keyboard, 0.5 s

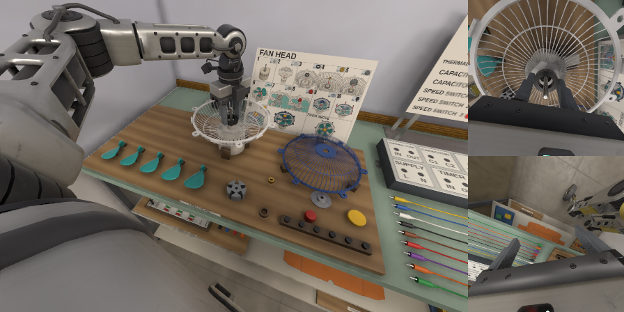R 398 219 -133, 0 100 0, -96 0 -29, 110. L -9 326 472, 0 100 0, 77 0 64, 45. Base. Head 32 47. Camera 478, 0 73 68, 100 0 0

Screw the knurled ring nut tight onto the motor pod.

L> f12 s1 x10
